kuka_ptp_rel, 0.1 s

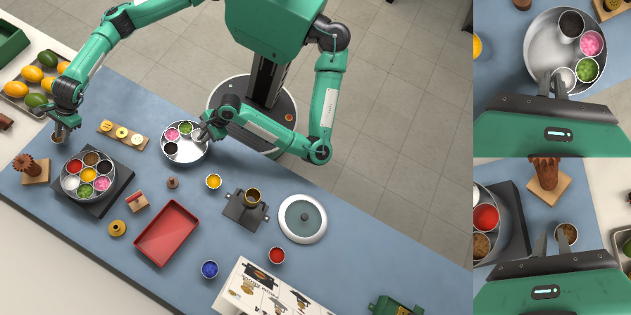R joints 68 40 -54 66 -129 73 21, 834 -419 78, 52 -8 -85, -7 -100 5, 22. L joints 56 24 -61 114 -133 91 44, 563 3 56, 39 -29 -88, -50 -86 6, 11. Torso joints 557. Base. Camera 1011 307 1194, -37 -12 -92, -50 86 9

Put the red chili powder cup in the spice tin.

R: PTP_REL {A1 0.01, A2 0.00, A3 -0.01, A4 0.06, A5 -0.03, A6 0.04, A7 0.05}
L: PTP_REL {A1 0.54, A2 0.94, A3 0.96, A4 1.06, A5 0.98, A6 0.58, A7 -0.14}
L: GRIP(21.9)
